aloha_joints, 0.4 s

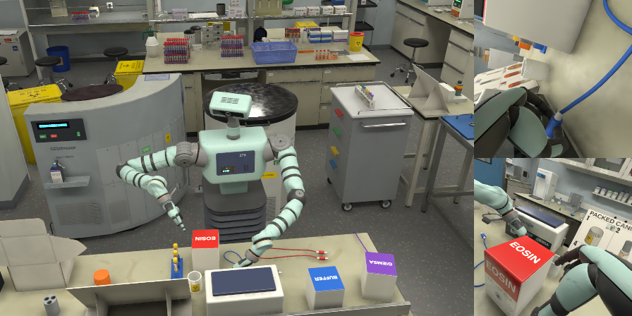R joints -14 75 18 140 90 -60 62, 350 -275 188, 4 47 -88, 99 7 8, 61, tips 13 -11 103, 13 89 104, 5 37 63. L joints 71 18 -66 56 99 -46 -53, 593 -58 36, 43 -5 -90, 10 99 0, 4, tips 16 -27 90, 16 -49 92, 5 -38 53. Torso joints 289. Base. Camera 1935 -246 1427, -86 12 -50, 14 99 -1
[1.235, 0.321, -1.158, 0.981, 1.723, -0.804, -0.919, 0.05, 0.016, -0.027, 0.090, 0.016, -0.049, 0.092, 0.005, -0.038, 0.053, -0.249, 1.302, 0.315, 2.443, 1.574, -1.052, 1.088, 0.75, 0.013, -0.011, 0.103, 0.013, 0.089, 0.104, 0.005, 0.037, 0.063, 0.289, 0.000, 0.000, 0.000]

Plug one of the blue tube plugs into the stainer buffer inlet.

[1.239, 0.305, -1.147, 0.947, 1.739, -0.813, -0.945, 0.00, 0.017, -0.048, 0.077, 0.020, -0.028, 0.073, 0.005, -0.038, 0.053, -0.245, 1.303, 0.311, 2.440, 1.574, -1.051, 1.088, 0.75, 0.013, -0.011, 0.103, 0.013, 0.089, 0.104, 0.005, 0.037, 0.063, 0.289, 0.000, 0.000, 0.000]
